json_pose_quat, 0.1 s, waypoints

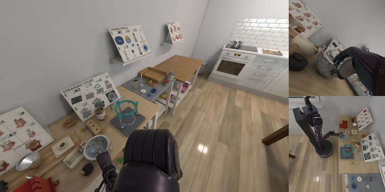R 372 -233 859, 55 -45 -71, 55 -44 71, 23, tips 13 23 104, 20 58 105, 5 59 105, -8 34 55, -18 33 50. Base. Head -77 40. Camera 68 -85 1510, 17 -74 -65, -98 -22 0
{"arm": {"position": [0.372, -0.233, 0.859], "rotation": [0.346, 0.833, 0.399, 0.164], "gripper": 0.023, "thumb": [0.013, 0.023, 0.104], "index": [0.020, 0.058, 0.105], "middle": [0.005, 0.059, 0.105], "ring": [-0.008, 0.034, 0.055], "little": [-0.018, 0.033, 0.050]}, "base": [0.000, 0.000, 0.000], "head": [-1.349, 0.701]}

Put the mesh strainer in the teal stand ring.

{"arm": {"position": [0.371, -0.232, 0.860], "rotation": [0.342, 0.833, 0.401, 0.169], "gripper": 0.022, "thumb": [0.013, 0.024, 0.104], "index": [0.020, 0.055, 0.105], "middle": [0.005, 0.056, 0.105]}, "base": [0.000, 0.001, 0.000]}
